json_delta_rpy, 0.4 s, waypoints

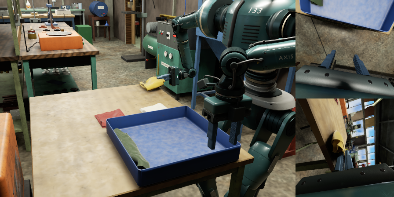R 149 -543 45, 99 -6 -10, 10 -1 100, 4. L 444 313 164, 1 1 -100, -100 8 -1, 57. Base. Camera 891 757 518, -43 -83 -37, -89 45 2

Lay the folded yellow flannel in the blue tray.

{"right": {"position": {"x": 83.6, "y": 1.9, "z": 70.7}, "rotation": {"roll": 0.4, "pitch": 7.6, "yaw": 5.9}}, "left": {"position": {"x": -0.1, "y": -0.1, "z": 0.1}}}
